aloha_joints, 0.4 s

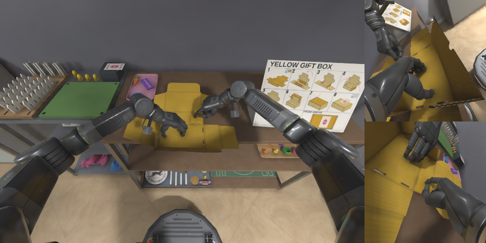R joints 60 31 -61 71 85 -61 -54, 566 -127 846, 13 -3 -99, 20 98 0, 0, tips 33 78 95, 29 111 121, 5 40 64, -10 38 58, -22 37 55. L joints 54 30 -64 90 79 -63 -36, 461 42 837, 0 -1 -100, -14 99 -1, 64, tips 15 -9 124, 21 -87 126, 4 -87 125, -12 -89 122, -27 -91 109. Torso joints 309. Base. Head 0 49. Camera 82 0 1395, 64 0 -77, 1 -100 0
[0.947, 0.528, -1.111, 1.563, 1.375, -1.092, -0.620, 0.66, 0.015, -0.009, 0.124, 0.021, -0.087, 0.126, 0.004, -0.087, 0.125, -0.012, -0.089, 0.122, -0.027, -0.091, 0.109, 1.045, 0.537, -1.060, 1.237, 1.478, -1.069, -0.946, 0.00, 0.033, 0.078, 0.095, 0.029, 0.111, 0.121, 0.005, 0.040, 0.064, -0.010, 0.038, 0.058, -0.022, 0.037, 0.055, 0.309, 0.000, 0.000, 0.000, 0.006, 0.854]

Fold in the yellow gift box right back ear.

[0.929, 0.530, -1.118, 1.549, 1.372, -1.080, -0.639, 0.69, 0.015, -0.006, 0.124, 0.021, -0.087, 0.126, 0.004, -0.088, 0.125, -0.012, -0.089, 0.122, -0.027, -0.091, 0.109, 1.081, 0.604, -1.040, 1.389, 1.514, -1.177, -0.814, 0.00, 0.033, 0.078, 0.095, 0.028, 0.109, 0.122, 0.005, 0.040, 0.064, -0.010, 0.037, 0.059, -0.021, 0.037, 0.056, 0.309, 0.000, 0.000, 0.000, 0.004, 0.852]
